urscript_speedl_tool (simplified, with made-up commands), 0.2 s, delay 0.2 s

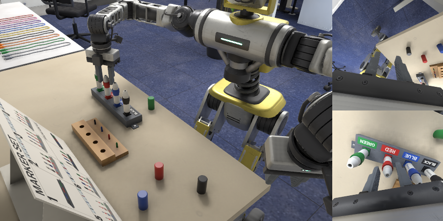R -221 493 906, 0 100 0, 93 0 -36, 38. L 218 391 343, 4 92 38, -99 0 11, 35. Base. Camera 601, 0 57 82, 100 -1 0

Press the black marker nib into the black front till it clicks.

right: speedl(in_tool([-0.136, 0.031, -0.105, -0.05, 0.01, 0.13]), a=5)
right: rq_move(209)
left: speedl(in_tool([0.000, 0.000, 0.000, 0.00, 0.00, 0.00]), a=5)
left: rq_move(173)
set_base([0.000, 0.000, 0.00])
